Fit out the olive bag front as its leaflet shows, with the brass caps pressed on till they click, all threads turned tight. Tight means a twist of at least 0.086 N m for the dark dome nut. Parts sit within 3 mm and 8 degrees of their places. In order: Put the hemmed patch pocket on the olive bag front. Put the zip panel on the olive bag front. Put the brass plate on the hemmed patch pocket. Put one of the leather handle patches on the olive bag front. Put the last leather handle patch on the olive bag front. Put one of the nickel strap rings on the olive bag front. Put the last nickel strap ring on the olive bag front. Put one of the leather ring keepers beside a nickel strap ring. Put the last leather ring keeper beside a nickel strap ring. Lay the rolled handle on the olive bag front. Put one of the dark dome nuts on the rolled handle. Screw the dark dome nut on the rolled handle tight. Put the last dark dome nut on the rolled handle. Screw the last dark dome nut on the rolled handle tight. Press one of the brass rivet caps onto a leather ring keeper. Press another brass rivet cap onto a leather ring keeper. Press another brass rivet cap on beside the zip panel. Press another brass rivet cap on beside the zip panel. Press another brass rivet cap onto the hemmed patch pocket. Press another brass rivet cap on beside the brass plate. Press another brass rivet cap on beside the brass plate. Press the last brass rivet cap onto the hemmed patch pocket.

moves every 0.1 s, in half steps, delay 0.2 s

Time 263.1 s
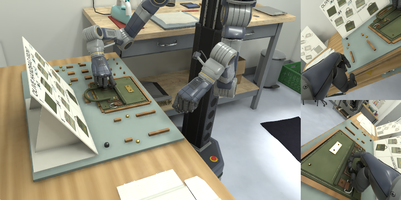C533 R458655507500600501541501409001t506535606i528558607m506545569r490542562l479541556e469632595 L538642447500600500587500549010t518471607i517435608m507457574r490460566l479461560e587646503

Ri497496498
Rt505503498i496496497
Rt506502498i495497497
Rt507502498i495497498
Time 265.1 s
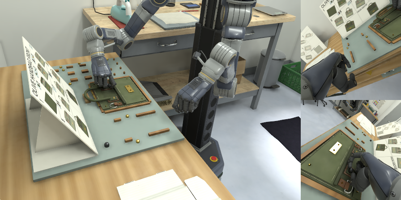C533 R458655507500600501541501409000t508537605i528557607m506545569r490542562l479541556e469632595 L538642447500600500587500549010t518471607i517435608m507457574r490460566l479461560e588646503

Rt505503499
Rt506503498i496497498
Ri496497498
Rt507503498i495496498
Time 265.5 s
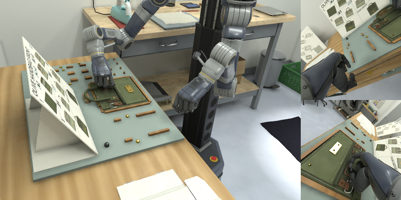C533 R458655507500600501541501409000t509536606i525558608m506545569r490542562l479541556e469632595 L538642447500600500587500549010t518471607i517435608m507457574r490460566l479461560e588646503

Rt507504498i496496498
hold
Rt505505497
Rt502499499i499501500
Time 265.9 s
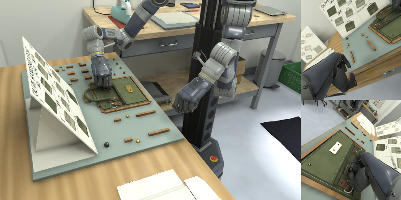C533 R458655507500600501541501409003t515534607i519560608m506545569r490542562l479541556e469632595 L538642447500600500587500549010t518471607i517435608m507457574r490460566l479461560e587646503

Rt502498499i499504500
Rt501497499i499504500
Rt498498499i503503500
Rt492500500i507500500
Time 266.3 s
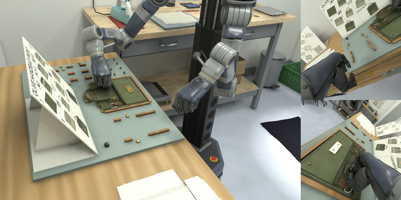C533 R457655507500600501541501409006t517532606i518562607m506545569r490542562l479541556e469632595 L538642447500600500587500549010t518471607i517435608m507457574r490460566l479461560e587646503

Rt489502500i510497500
Rt490503500i508496500
Rt495504500i503495500
Rt501506499i498494499
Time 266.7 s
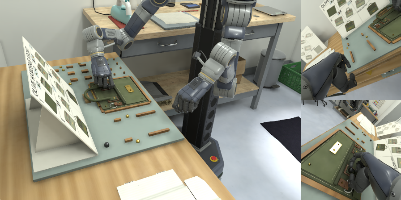C533 R458655507500600501541501409006t509532606i526561607m506545569r490542562l479541556e469632595 L538642447500600500587500549010t518471607i517435608m507457574r490460566l479461560e587646503

Rt505507499i496493499
Rt506505499
Ri497496498
Rt505503499i497496498
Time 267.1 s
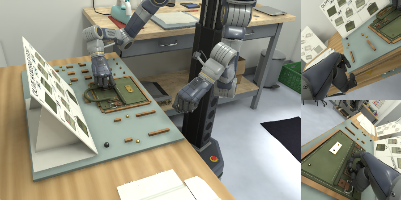C533 R458655507500600501541501409000t508537605i527557607m506545569r490542562l479541556e469632595 L538642447500600500587500549010t518471607i517435608m507457574r490460566l479461560e588646503

Ri496497498
Rt506502498i495497498
Rt507502498i495497498
Rt508503498i496496498
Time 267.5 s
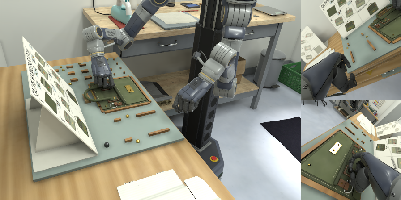C533 R458655507500600501541501409000t509537606i525558607m506545569r490542562l479541556e469632595 L538642447500600500587500549010t518471607i517435608m507457574r490460566l479461560e588646503

Ri497496498
Rt506504498
Rt503499500i499500500
Rt503498499i500503500
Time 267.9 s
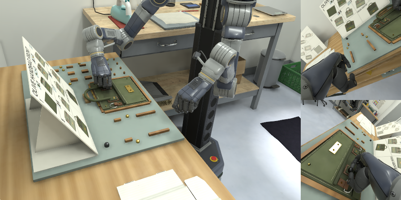C533 R457655507500600501541501409003t514535606i519560607m506545569r490542562l479541556e469632595 L538642447500600500587500549010t518471607i517435608m507457574r490460566l479461560e587646503

Rt502497499i500505500
Rt499498499i501503500
Rt494499500i505501500
Rt490501500i509498500
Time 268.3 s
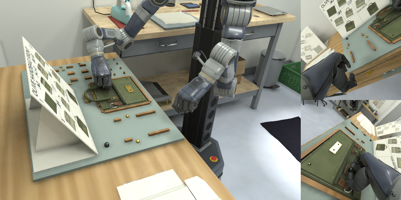C533 R458655507500600501541501409007t518532605i518563607m506545569r490542562l479541556e469632595 L538642447500600500587500549010t518471607i517435608m507457574r490460566l479461560e587646503

Rt489503500i510496500
Rt493504500i505495500
Rt499505500i500494500
Rt504507499i496493499
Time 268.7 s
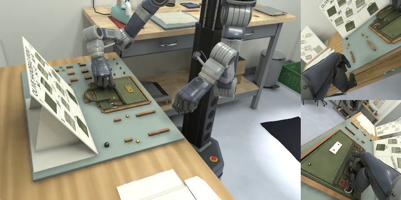C533 R458655507500600501541501409005t507533605i528561607m506545569r490542562l479541556e469632595 L538642447500600500587500549010t518471607i517435608m507457574r490460566l479461560e587646503

Rt505507498i495493498
Rt505504499i497495498
Ri497496498
Rt506502499i497496498
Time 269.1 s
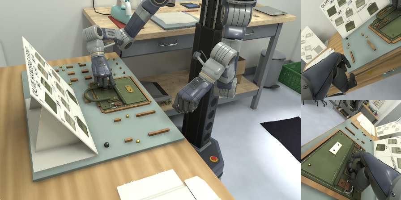C533 R458655507500600501541501409000t508537606i526557607m506545569r490542562l479541556e469632595 L538642447500600500587500549010t518471607i517435608m507457574r490460566l479461560e588646503

Rt506502498i496497498
Rt506503498i495497498
Rt506503498
Rt507504498i496496498
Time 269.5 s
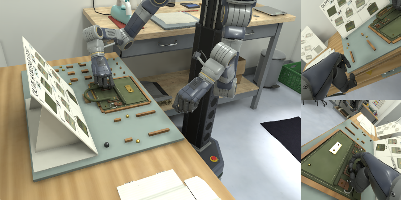C533 R458655507500600501541501409001t510536606i525558608m506545569r490542562l479541556e469632595 L538642447500600500587500549010t518471607i517435608m507457574r490460566l479461560e588646503

hold
Rt505505497
Rt502499499i499501500
Rt502497499i499504500
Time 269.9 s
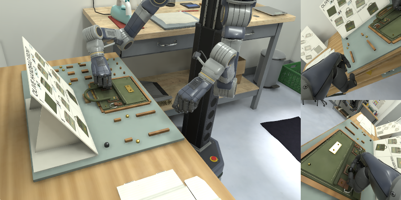C533 R457655507500600501541501409003t516534606i519560607m506545569r490542562l479541556e469632595 L538642447500600500587500549010t518471607i517435608m507457574r490460566l479461560e587646503

Rt501497499i500504500
Rt496499499i503503500
Rt491501500i508500500
Rt488502500i510497500
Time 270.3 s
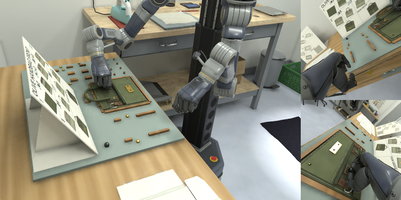C533 R458655507500600501541501409008t518531605i518563607m506545569r490542562l479541556e469632595 L538642447500600500587500549010t518471607i517435608m507457574r490460566l479461560e587646503

Rt491503500i507495500
Rt497504500i503495500
Rt503506499i498494499
Rt505507499i496493499
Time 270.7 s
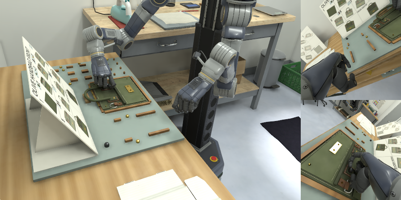C533 R458655507500600501541501409004t506533605i528560607m506545569r490542562l479541556e469632595 L538642447500600500587500549010t518471607i517435608m507457574r490460566l479461560e587646503

Rt505505499
Ri496496498
Rt505503499
Rt506502498i496497497
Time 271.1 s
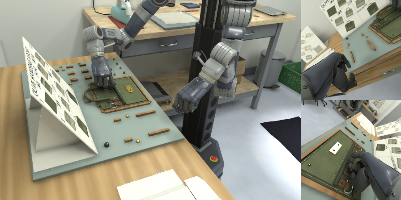C533 R458655507500600501541501409000t508537606i527557608m506545569r490542562l479541556e469632595 L538642447500600500587500549010t518471607i517435608m507457574r490460566l479461560e588646503

Rt507502498i496497498
Rt507502498i496496498
Rt507503498i496496498
hold
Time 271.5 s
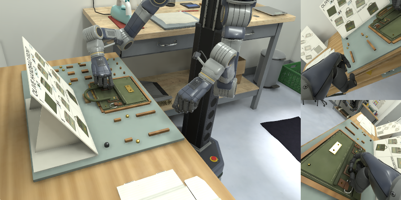C533 R458655507500600501541501409001t511536606i523559607m506545569r490542562l479541556e469632595 L538642447500600500587500549010t518471607i517435608m507457574r490460566l479461560e588646503

Rt506504498
Rt503499500i499500500
Rt503498499i499503500
Rt502497499i499504500
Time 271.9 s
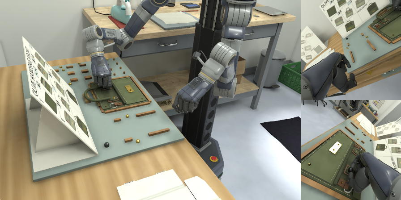C533 R457655507500600501541501409003t516534606i519560607m506545569r490542562l479541556e469632595 L538642447500600500587500549010t518471607i517435608m507457574r490460566l479461560e587646503

Rt499498499i502503500
Rt493499500i506501500
Rt489502500i510498500
Rt489503500i509496500
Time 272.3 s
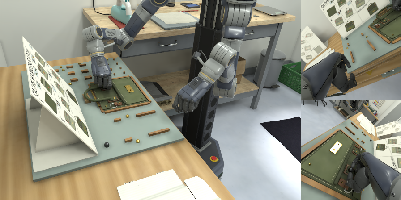C533 R458655507500600501541501409008t517531605i519563607m506545569r490542562l479541556e469632595 L538642447500600500587500549010t518471607i517435608m507457574r490460566l479461560e587646503

Rt494504500i504495500
Rt500505500i499494500
Rt504507499i496493499
Rt506506499i496494498
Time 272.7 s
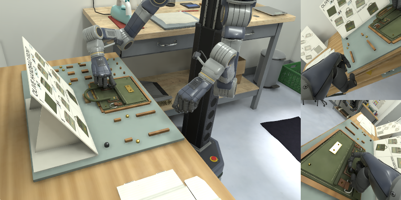C533 R458655507500600501541501409003t505534605i528559607m506545569r490542562l479541556e469632595 L538642447500600500587500549010t518471607i517435608m507457574r490460566l479461560e587646503

Rt505504499
Rt505503499i497496498
Rt505502498i496496498
Rt506502498i495497498
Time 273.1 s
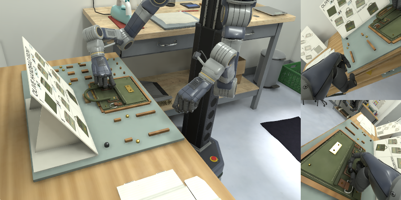C533 R458655507500600501541501409000t508537606i526557607m506545569r490542562l479541556e469632595 L538642447500600500587500549010t518471607i517435608m507457574r490460566l479461560e588646503

Rt507503498
Rt507504498i496496498
Rt507504498i497496498
hold
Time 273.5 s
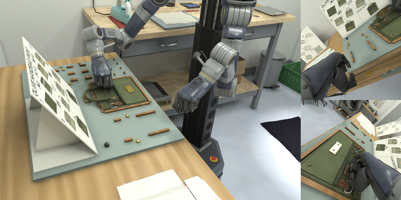C533 R458655507500600501541501409002t512535606i522559608m506545569r490542562l479541556e469632595 L538642447500600500587500549010t518471607i517435608m507457574r490460566l479461560e588646503

Rt503499499i498500499
Rt502499499i499502500
Rt502497499i499504500
Rt500498499i500503500
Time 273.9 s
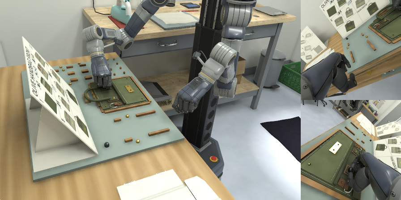C533 R457655507500600501541501409005t516533606i518560607m506545569r490542562l479541556e469632595 L538642447500600500587500549010t518471607i517435608m507457574r490460566l479461560e587646503

Rt495499499i504502500
Rt491501500i509499500
Rt489502500i511497500
Rt492503500i506495500
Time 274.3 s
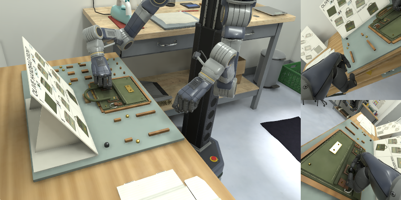C533 R458655507500600501541501409008t516531605i519563607m506545569r490542562l479541556e469632595 L538642447500600500587500549010t518471607i517435608m507457574r490460566l479461560e587646503

Rt498505500i501495500
Rt503507499i497493499
Rt505507499i496493498
Rt505504499
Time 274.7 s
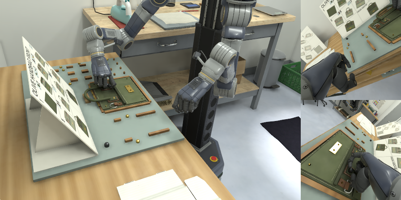C533 R458655507500600501541501409002t506535605i528558607m506545569r490542562l479541556e469632595 L538642447500600500587500549010t518471607i517435608m507457574r490460566l479461560e587646503

Ri496496498
Rt505502499
Rt506502499i496497498
Rt507502498i496497498
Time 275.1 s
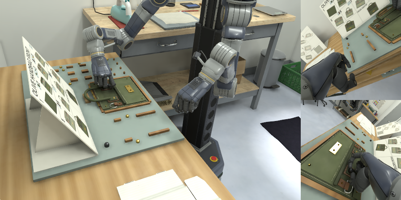C533 R458655507500600501541501409000t508537606i527557607m506545569r490542562l479541556e469632595 L538642447500600500587500549010t518471607i517435608m507457574r490460566l479461560e588646503

Rt507503498i495496498
Rt507503498i496496498
Rt506504498
hold
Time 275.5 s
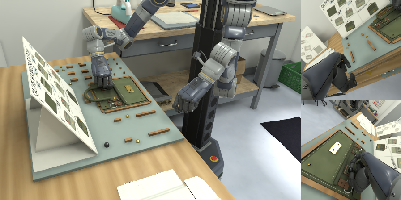C533 R458655507500600501541501409002t513535606i521559608m506545569r490542562l479541556e469632595 L538642447500600500587500549010t518471607i517435608m507457574r490460566l479461560e588646503

Rt503499499i499501499
Rt503498499i499504500
Rt502497499i499504500
Rt498498499i502503500
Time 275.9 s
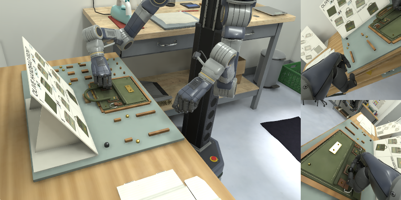C533 R458655507500600501541501409004t516534606i519560607m506545569r490542562l479541556e469632595 L538642447500600500587500549010t518471607i517435608m507457574r490460566l479461560e587646503

Rt492500500i506500500
Rt489502500i510497500
Rt490503500
Rt495504500i504495500
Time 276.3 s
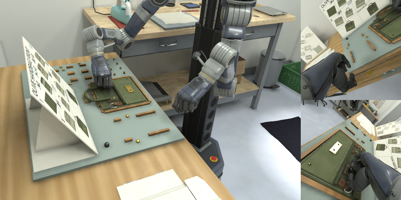C533 R458655507500600501541501409008t513532605i522563607m506545569r490542562l479541556e469632595 L538642447500600500587500549010t518471607i517435608m507457574r490460566l479461560e587646503

Rt501506500i499494500
Rt505507499i496493499
Rt506505499
Ri496495498
